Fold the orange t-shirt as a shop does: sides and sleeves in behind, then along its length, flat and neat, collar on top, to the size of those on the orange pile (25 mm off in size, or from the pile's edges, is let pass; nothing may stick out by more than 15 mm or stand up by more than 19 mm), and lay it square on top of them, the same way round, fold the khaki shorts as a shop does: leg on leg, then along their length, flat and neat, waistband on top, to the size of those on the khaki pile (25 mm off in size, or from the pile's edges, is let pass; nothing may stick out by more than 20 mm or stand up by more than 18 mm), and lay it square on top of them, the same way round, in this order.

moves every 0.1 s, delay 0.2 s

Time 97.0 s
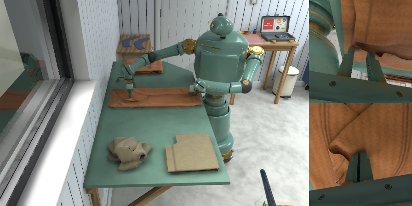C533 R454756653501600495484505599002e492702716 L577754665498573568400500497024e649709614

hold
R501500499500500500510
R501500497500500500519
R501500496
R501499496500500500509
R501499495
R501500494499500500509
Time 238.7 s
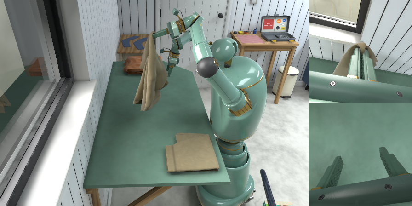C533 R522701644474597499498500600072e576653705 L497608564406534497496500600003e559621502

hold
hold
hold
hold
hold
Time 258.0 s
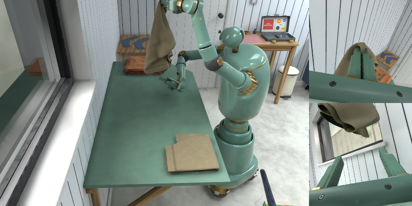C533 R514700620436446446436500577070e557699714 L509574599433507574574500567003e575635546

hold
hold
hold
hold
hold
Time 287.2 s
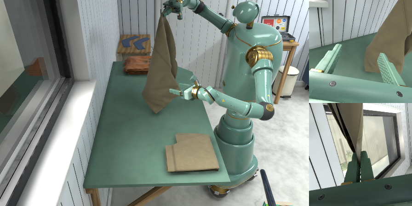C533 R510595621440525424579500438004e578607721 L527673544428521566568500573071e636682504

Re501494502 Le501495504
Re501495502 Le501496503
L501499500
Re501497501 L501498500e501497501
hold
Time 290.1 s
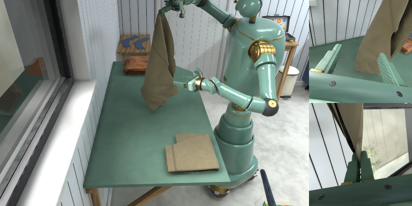C533 R507592623425525439563500423004e581595719 L534672564425521563565500576071e641677506

R498496503501508500500 L504498519500498500500
R498497503501508499500 L504498519500498500500
R498496503500507499500 L504498519500498500500
R498496503500507500500 L504497520
R498496503500508500500 L504496521500498500500
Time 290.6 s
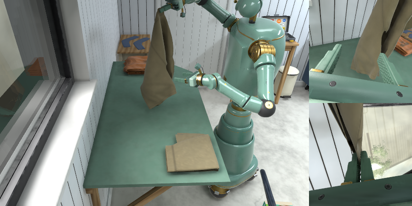C533 R505590625418527450552500415004e582591715 L535672575423521561562500579071e639681509

R499496503500508500500e505489490 L504497520e492520520
R499496503500508500500 L504496520500498500500
R499496503501508500500 L503497520500498500500
R498497503501508499500 L502497520500498500500
R498497502500508500500 L502496519500498500500
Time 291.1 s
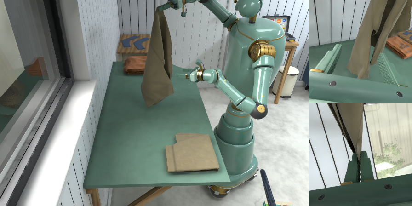C533 R504589626412527462539499408004e584587711 L537670586421520558559500581071e634691519

R499498502500508500500 L502497518500498500500
R500498502500507500500 L502497518500498500500
R500497502500506500500 L502497518
R500497501500505500500 L502497518500499500500
R499498501500504500500 L502497518500499500500
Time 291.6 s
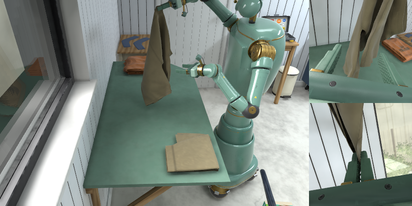C533 R503588627408529474527500404004e585583705 L537669595419520555556500583071e629698529

R499498501500504500500 L501497518500499500500
R500498502500504500500 L501498519500499500500
R500497501500504500500 L501498518500499500500
R500498501500504500500 L501497518500498500500
R500498501501504500500 L501497517
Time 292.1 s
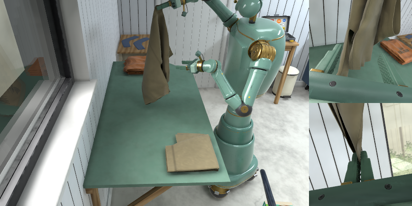C533 R502587628406529482519500402004e586582701 L538667605418520553554500584071e624702540

R500498501500504500500 L501498516500499500500
R500498501500504500500 L501498514500499500500
R500499501500504500500 L501498513500499500500
R501499501500504500500 L501498511500499500500
R501498501500504500500 L500498509500499500500
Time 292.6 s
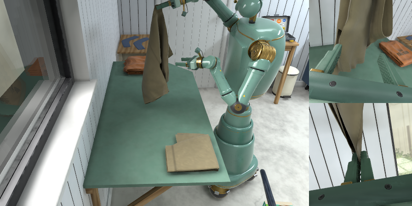C533 R502587628405530490511500401004e587580697 L538666615416520551552500586071e620705551

R501498501500504500500 L500498507500499500500
L501499504500499500500
hold
hold
hold
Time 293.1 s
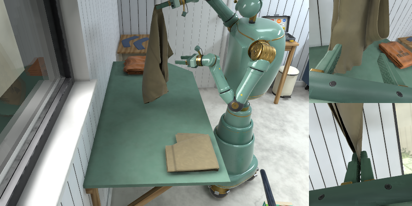C533 R501586629405530496504500400004e588579694 L538666619415521549550500587071e619706557

hold
hold
hold
hold
hold
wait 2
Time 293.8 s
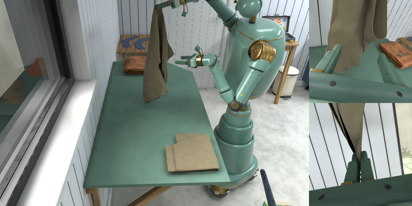C533 R501586629405530496504500400004e588579694 L538666619415521549550500587071e619706557

hold
hold
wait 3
L500495504499496498500
L499490508499493496497
L499487511498491496500e488499543
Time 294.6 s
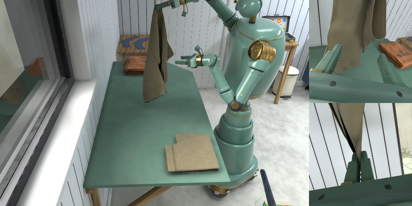C533 R501586629405530496504500400004e588579694 L538666619415521548549500587071e619706557

L499487512498491496500
L499488512498491495500
L498488513498491495500
L498489513498491496500
L499491513499492496500e489488526
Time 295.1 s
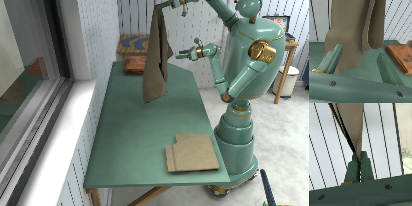C533 R501586629405530496504500400004e588579694 L537659626410530533534499594068e612704578

L500495508499495498500e483490502
Le480492482
L500499499e479491474
L500499501500499499497e482489482
L499499506499495497500e488490503
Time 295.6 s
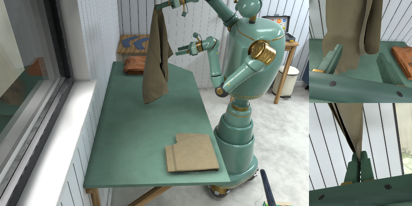C533 R501586629405530496504500400004e588579694 L536656630409534523525500597068e605699585

L496499509499493496497e491490517
L492501510499493497500e493491517
L488505509499494497500
L485507507500495497500
L484507505500496498496
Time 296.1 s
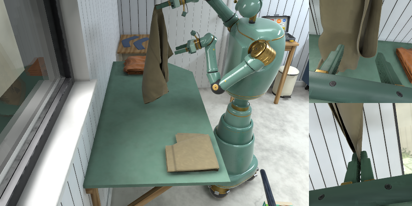C533 R501586629405530496504500400004e588579694 L533656634409538514515500599062e598694586

L485506503
L487506502500499500500
L488506501
L490504501500500500497
L492502501
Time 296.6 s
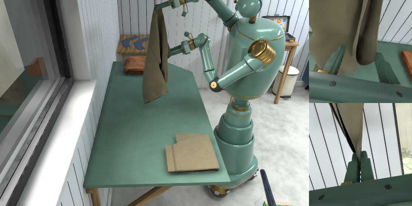C533 R501586629405530496504500400004e588579694 L525660635409541509510500600058e595691587

L494502500
L498501500e497498494
Le498499495
hold
hold
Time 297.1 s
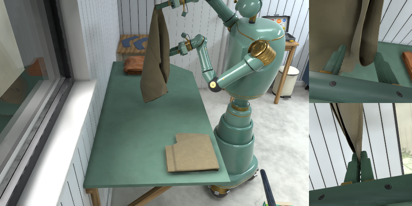C533 R501586629405530496504500400004e588579694 L521662636409541509510500600055e593690585

hold
hold
hold
hold
hold
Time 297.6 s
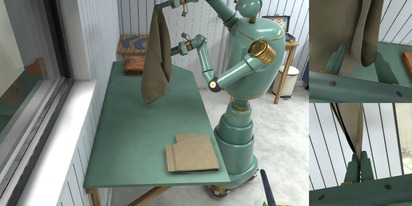C533 R501586629405530496504500400004e588579694 L521662636409541509510500600055e593689585

hold
hold
hold
hold
hold
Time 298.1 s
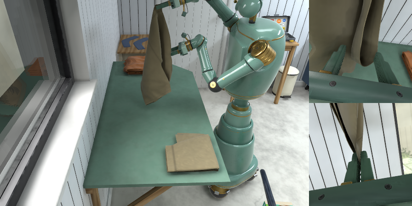C533 R501586629405530496504500400004e588579694 L521662636409541509510500600055e593689585

hold
hold
hold
hold
hold
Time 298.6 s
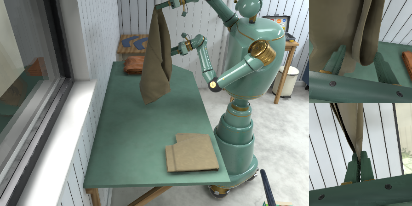C533 R501586629405530496504500400004e588579694 L521662636409541509510500600055e593689585

hold
hold
hold
hold
hold
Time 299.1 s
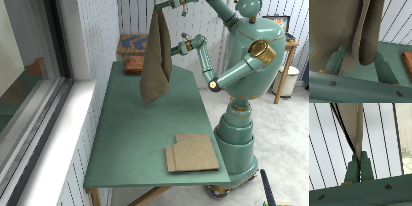C533 R501586629405530496504500400004e588579694 L521662636409541509510500600055e593689585

hold
hold
hold
hold
hold
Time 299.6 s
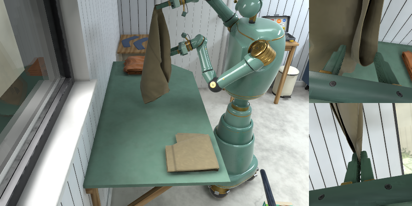C533 R501586629405530496504500400004e588579694 L521662636409541509510500600055e593689585

hold
hold
hold
hold
hold
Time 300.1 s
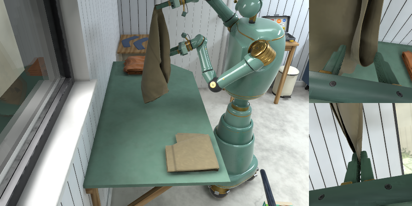C533 R501586629405530496504500400004e588579694 L521662636409541509510500600055e593689585

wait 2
L501499501500500500487
L501499501500500500475
L502500502
L502500502500500501490
L502499501500500500490
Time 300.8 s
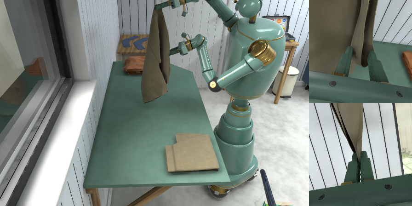C533 R501586629405530496504500400004e588579694 L521662636409541509510500600030e593689585

L501499501500500500492
hold
hold
L501499499500500500503
L501499500500500500494
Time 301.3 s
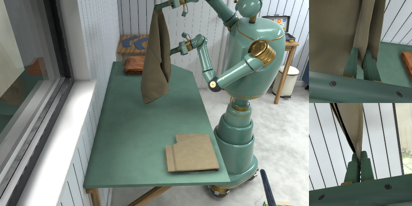C533 R501586629405530496504500400004e588579694 L521662637409541509510500600012e593689585

L501500500500500500485
hold
hold
L501499500
hold
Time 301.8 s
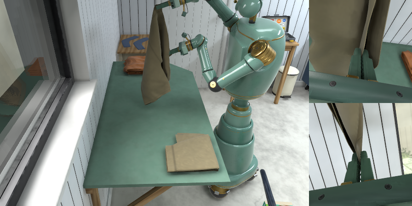C533 R501586629405530496504500400004e588579694 L521662637409541509510500600002e593690585

hold
hold
hold
hold
hold
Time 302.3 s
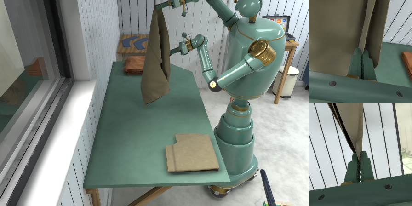C533 R501586629405530496504500400004e588579694 L521662637409541509510500600002e593690585

hold
hold
hold
hold
hold
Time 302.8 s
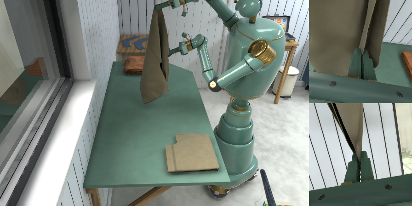C533 R501586629405530496504500400004e588579694 L521662637409541509510500600002e593690585

hold
hold
hold
hold
hold
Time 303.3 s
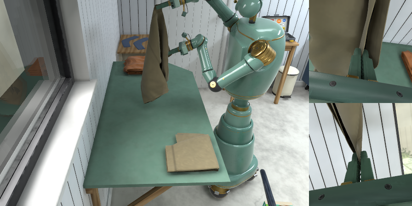C533 R501586629405530496504500400004e588579694 L521662637409541509510500600002e593690585

L501500500500500500515
L501499500500500500506
L502499500500500500495
L503499500500500500497
L503499500500500500505
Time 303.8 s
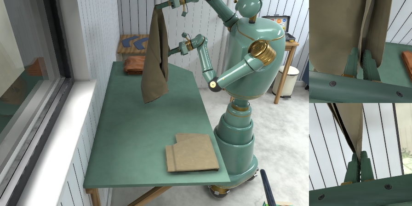C533 R501586629405530496504500400004e588579694 L521662637409541509510500600009e594690585

L503498500
L504497500500500500510
L507497500
L510496500500500500503
L512494501
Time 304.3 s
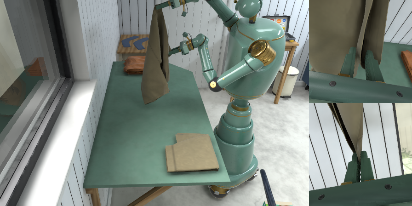C533 R501586629405530496504500400004e588579694 L523661637409541509510500600019e594690586

L512493501500500500503
L511495501
L510496501500500500517
L507497502
L504498504500500500516
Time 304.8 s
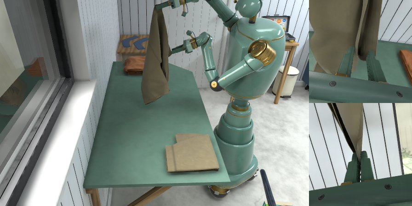C533 R501586629405530496504500400004e588579694 L528659637409541509510500599025e597691590

L503498505
L503498506500500500517
L502499505
L501499504
hold
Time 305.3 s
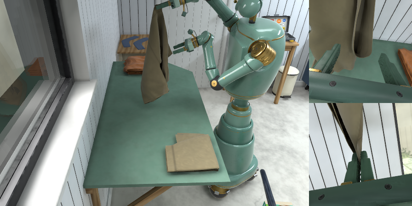C533 R501586629405530496504500400004e588579694 L531658639409541509510500599075e598691593

hold
L501500500
hold
hold
hold
hold
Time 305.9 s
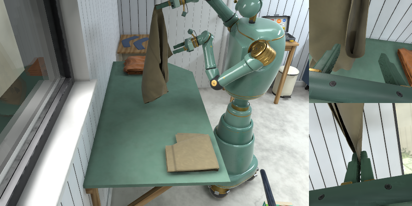C533 R501586629405530496504500400004e588579694 L531658640409541509510500599075e598691593

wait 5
L500500498507497500500
L500501497513494499500e505504502
L500502497516493498500
L499502496516493498500
L498502496516493498500e503502499
L498503496515493498500e499501494
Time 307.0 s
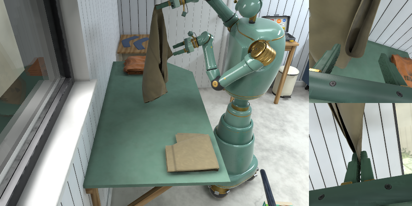C533 R501586629405530496504500400004e588579694 L530658639409541509503484599075e600692594

L498503497515493499500e501502497
L497503498515493499500
L495503499510495499500
L494503501505498499500
L492504501503499500500
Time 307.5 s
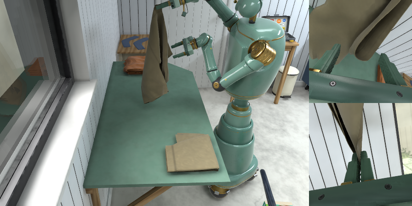C533 R501587629405530496504500400004e588579694 L529660638409541509488455588075e602694594

L490504501502499500500
L490504501502499500500
L490503501503499500500
L491503501503499500500e495497495
L493502501502499500500
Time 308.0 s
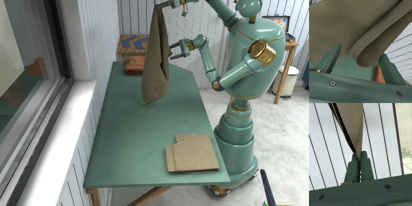C533 R501586629405530496504500400004e588579694 L524663638409541509486451586075e601693594

L497501501
hold
hold
hold
hold
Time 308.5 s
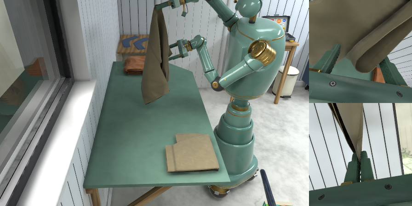C533 R501587629405530496504500400004e588579694 L521664639409541509485448584075e599693592

hold
hold
hold
hold
hold
